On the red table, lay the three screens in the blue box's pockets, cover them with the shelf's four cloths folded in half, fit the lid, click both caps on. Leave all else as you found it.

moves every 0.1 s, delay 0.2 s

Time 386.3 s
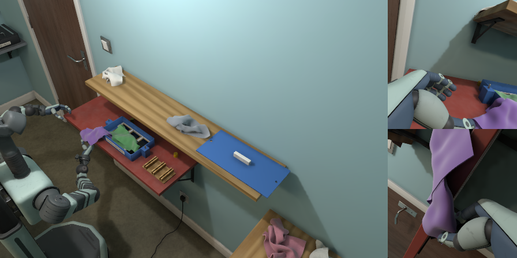C543 R335843587444464574580500560000t513531605i518541605m503542607r489538602e371842484 L314804598584537460454510412052t513493604i518428605m503428605r490428602e218808543

Ri498480489
Rm500490494
hold
R500498498
hold
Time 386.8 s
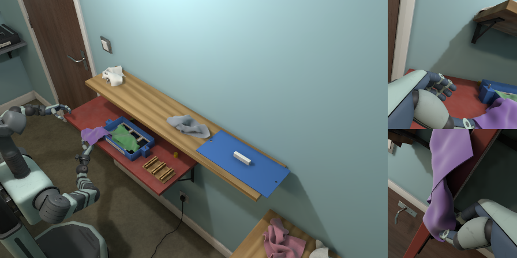C543 R335843587444464574580500560000t514535604i518542605m504540605r489538602e371842484 L314804598584537460454510412052t513493604i518428605m503428605r490428602e218808543

hold
R500499499
hold
hold
R499499498
R499498498
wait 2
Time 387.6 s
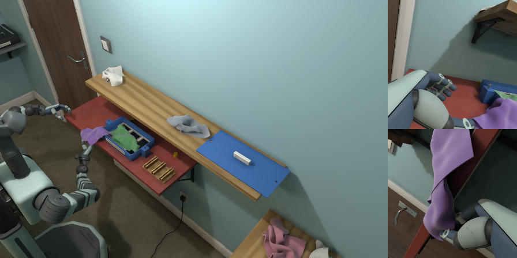C543 R335842586444464574580500560000t515535604i518542606m504538604r489538602e371842484 L314804598584537460454510412052t513493604i518428605m503428605r490428602e218808543

hold
hold
R500499498
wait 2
R500498499501500501500
hold
R499499498
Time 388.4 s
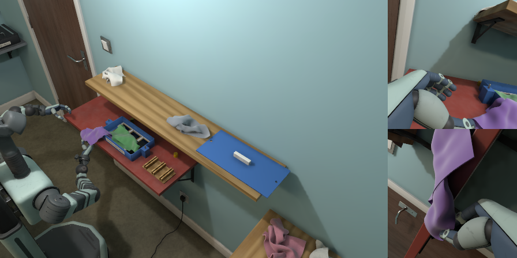C543 R335842586444464574580500560000t515535604i518542606m504538604r489538602e372842483 L314804598584537460454510412052t513493604i518428605m503428605r490428602e218808543

hold
hold
hold
hold
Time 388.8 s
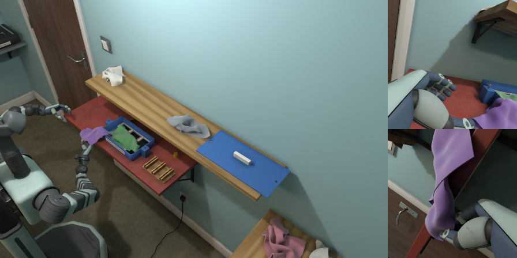C543 R335842586444463574580500560000t515535604i518542606m504538604r489538602e371843483 L314804598584537460454510412052t513493604i518428605m503428605r490428602e218808543

R500498498
R498498495
R497498493
R495496490
R493495488500500499500
R493494487499500498500
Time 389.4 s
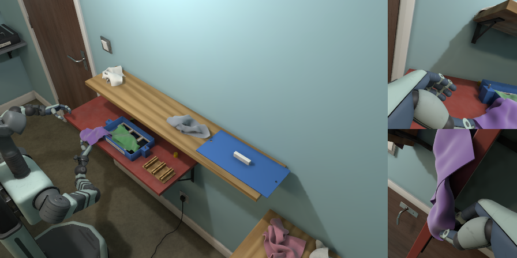C543 R334841584444463574580500560000t515535604i518542606m504538604r489538602e372843483 L314804598584537460454510412052t513493604i518428605m503428605r490428602e218808543

R494491487498500498500
R496486488495499496500
R497483490493498494500
R499479491491498493500
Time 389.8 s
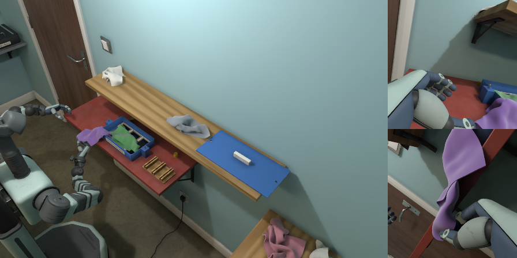C543 R331838579443466575580500560000t515535604i518542606m504538604r489538602e376843482 L314804598584537460454510412052t513493604i518428605m503428605r490428602e218808543

R500477492490497491500
R500475493489497490500
R500475493488497490500e526476501
R500474493488497490500
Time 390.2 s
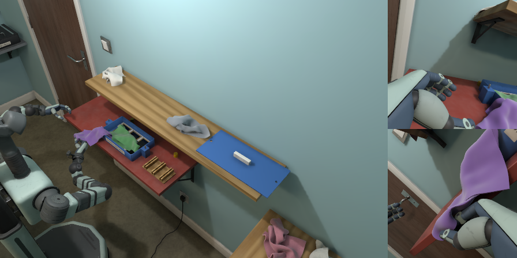C543 R330830576437485576577499563000t515536604i518543606m504538604r489538602e388835483 L314804598584537460454510412052t513493604i518428605m503428605r490428602e218808543

R500475494489497490500
R501474494489497490500
R502474495490497490500
R503474496491497489500e505498497
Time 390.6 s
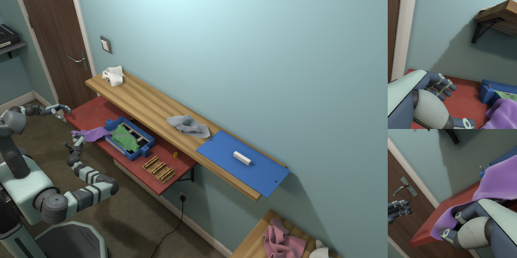C543 R330820573434508574575499567000t515536604i518543606m504538604r489538602e399824483 L314804598584537460454510412052t513493604i518428605m503428605r490428602e218808543

R505474497491497487500e493511500
R507475499492496487500t503529483e483513507
R508475499493496487500e477506514
R508475500493497486500e477489522
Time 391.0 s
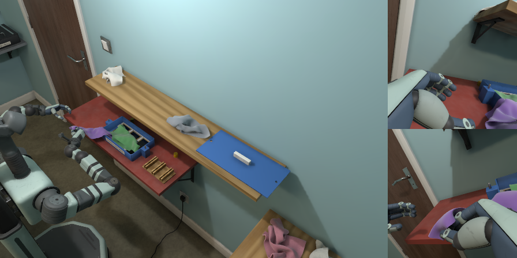C543 R332809572434529569571496570000t515536604i518543606m504538604r489538602e401822482 L314804598584537460454510412052t513493604i518428605m503428605r490428602e218808543

R509474500492497486500e482469526
R509474499492496486500e490453523
R508475499492496486500e497444517
R508475499492497486500e501438510
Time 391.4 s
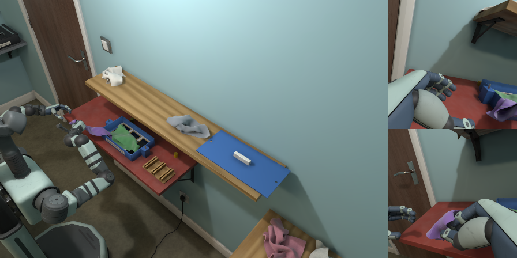C543 R336798573438548562566490574000t514536604i518543606m504538604r489538602e393818490 L314804598584537460454510412052t513493604i518428605m503428605r490428602e218808543

R509475499492498486500e504435503
R510475500493498486500e503436497
R510474500494499486500e499442493
R511475501495500487500e494451493
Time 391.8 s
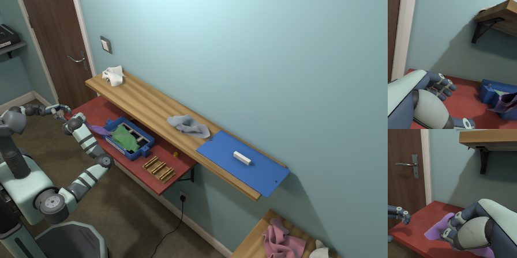C543 R340788573447567553560486578000t514537603i518543606m504538604r489538602e394792495 L314805598584537460454510412052t513493604i518428605m503428605r490428602e218808543

R511477501496501487500e491457492
R511478501497501487500e489461491
R512477501498501487500e487464491
R512477502498502487500e484466491
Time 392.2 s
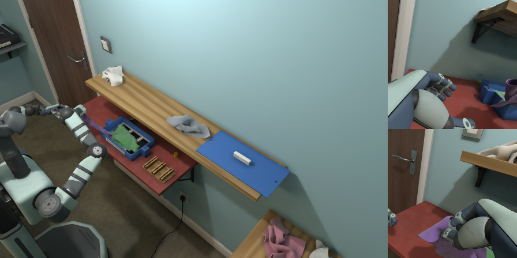C543 R345778574462579548557479580000t514537603i518543606m504538604r489538602e392769492 L314804598584537460454510412052t513493604i518428605m503428605r490428602e218808543

R512478502498502487500e481468491
R511480501498502487500e481472491
R510481501498502488500e480476491
R508484501498501491500e482482493
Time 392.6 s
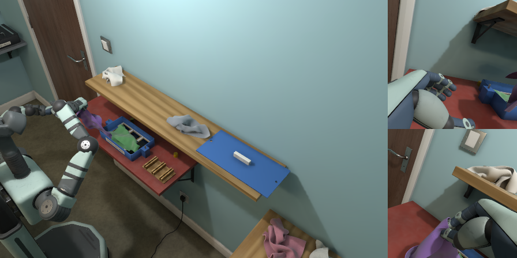C543 R351769575480587545554471579000t514537603i518543606m504538604r489538602e386754487 L314805598584537460454510412052t513493604i518428605m503428605r490428602e218808543

R507488500499501493500e486488495
R504492500500501495500t503528483e491492497
R502496499e494494498
hold
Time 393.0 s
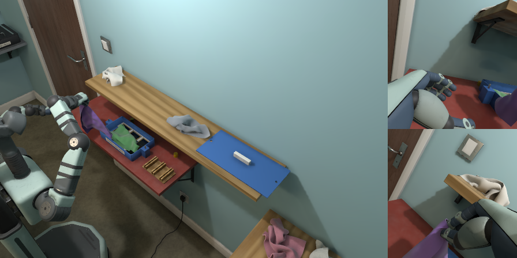C543 R354763576492590544551466579000t514537603i518543606m504538604r489538602e379746484 L314805598584537460454510412052t513493604i518428605m503428605r490428602e218808543

hold
hold
hold
hold
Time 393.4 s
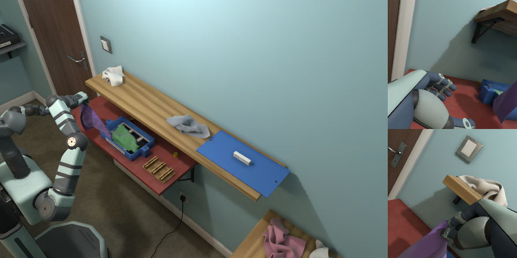C543 R355763576493590544551466579000t514537603i518543606m504538604r489538602e378744483 L314804598584537460454510412052t513493604i518428605m503428605r490428602e218808543

hold
hold
hold
hold
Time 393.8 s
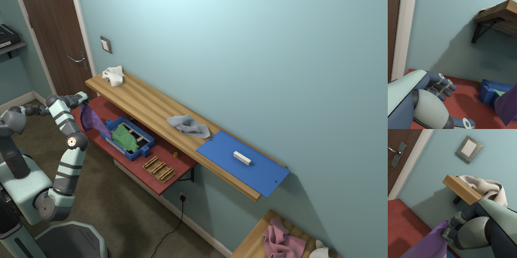C543 R355763576493590544551466579000t514537603i518543606m504538604r489538602e378744483 L314804598584537460454510412052t513493604i518428605m503428605r490428602e218808543

hold
hold
hold
hold
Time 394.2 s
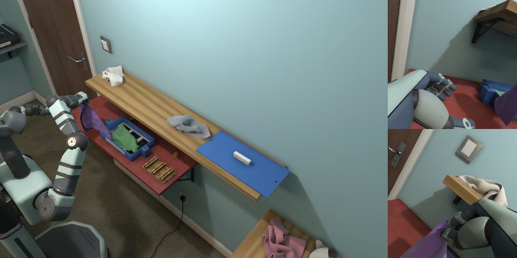C543 R355763576493590544551466579000t514537603i518543606m504538604r489538602e378744483 L314804598584537460454510412052t513493604i518428605m503428605r490428602e218808543

hold
hold
hold
hold
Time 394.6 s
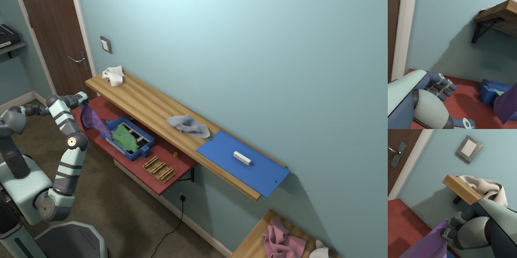C543 R355763576493590544551466579000t514537603i518543606m504538604r489538602e378744483 L314804598584537460454510412052t513493604i518428605m503428605r490428602e218808543

hold
hold
hold
hold
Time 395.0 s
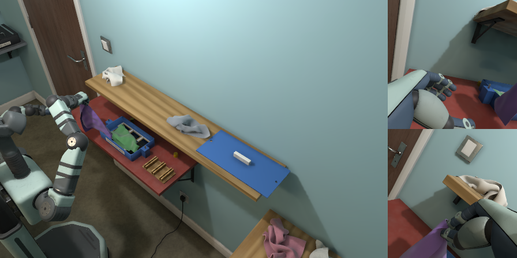C543 R355763576493590544551466579000t514537603i518543606m504538604r489538602e378744483 L314804598584537460454510412052t513493604i518428605m503428605r490428602e218808543

hold
L501500498t500495500i500504500m500503500r500503500
L502500497499499499500t500494500i500506500m500505500r500505500
L505502494498497498500r500505500
L509504491498495496500t500497500i500502500m500501500r500504500
L514507487496492494500t501488499i500506500m500503500
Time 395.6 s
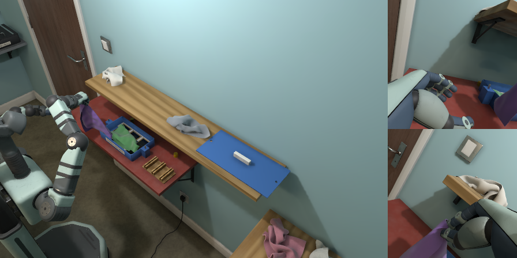C543 R355763576493590544551466579000t514537603i518543606m504538604r489538602e378744483 L314805597585535461455509411044t513489604i518432605m503432605r490431602e218808543

L518510483495490492500t500501500i500500501m500500501
L520511481494489491500t500493499i500505500m500504500
L521511481494489491500t499505500i500498500m500501500
L522511481494489491500
